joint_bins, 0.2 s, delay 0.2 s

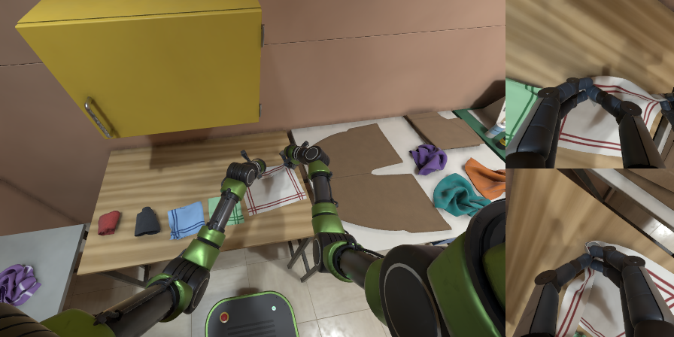R joints 12 17 75 49 -52 106, 693 -263 838, 38 5 -92, -70 -64 -32, 0, tips 0 -6 142, 12 8 145, -12 7 144. L joints -31 17 81 13 -46 130, 632 -85 873, 46 6 -88, 37 -92 12, 0, tips 0 3 143, 12 -4 144, -12 -7 146. Torso joints 658. Base. Head -9 54. Camera 107 -12 1654, 57 -9 -82, -15 -99 0

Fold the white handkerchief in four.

129 125 137 121 123 139 0 128 128 128 128 128 128 128 128 128 128 126 132 129 122 132 0 128 128 128 128 128 128 128 128 128 128 128 128 128 128 128
